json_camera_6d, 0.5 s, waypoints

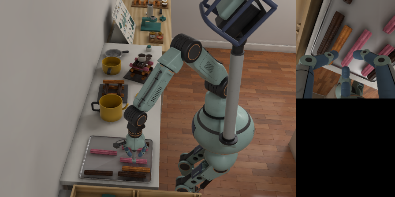R -62 267 1430, -4 78 63, 5 -63 78, 35, tips 0 -25 147, 22 13 146, -22 13 147. Base. Camera 2036, 5 -78 -63
{"arm": {"position": [-0.062, 0.267, 1.430], "rotation": [-0.998, -0.060, 0.012, 0.047, -0.626, 0.778], "gripper": 0.035, "thumb": [0.000, -0.025, 0.147], "index": [0.022, 0.013, 0.146], "middle": [-0.022, 0.013, 0.147]}, "base": [0.000, 0.000, 0.000]}

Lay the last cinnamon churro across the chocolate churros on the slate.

{"arm": {"position": [-0.058, 0.288, 1.428], "rotation": [-0.998, -0.065, 0.016, 0.053, -0.624, 0.779], "gripper": 0.035, "thumb": [0.000, -0.025, 0.147], "index": [0.022, 0.013, 0.146], "middle": [-0.023, 0.013, 0.147]}, "base": [0.000, 0.000, 0.000]}
